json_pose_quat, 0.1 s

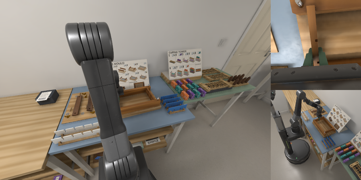R 481 -29 940, 0 -1 -100, 4 -100 1, 13. Base. Camera -86 -23 1491, 76 -20 -62, -26 -97 0
{"arm": {"position": [0.481, -0.029, 0.940], "rotation": [0.004, 1.000, 0.022, 0.001], "gripper": 0.013}, "base": [0.000, 0.000, 0.000]}

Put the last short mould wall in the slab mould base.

{"arm": {"position": [0.481, -0.028, 0.934], "gripper": 0.000}}
